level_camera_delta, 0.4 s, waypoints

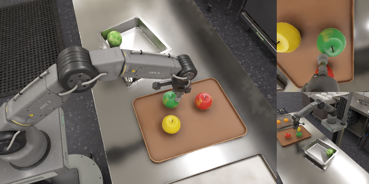R 128 780 471, 0 100 0, -27 0 96, 0. Camera 1758, -4 84 55, 100 4 0

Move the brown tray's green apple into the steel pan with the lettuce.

R500506500500500500500
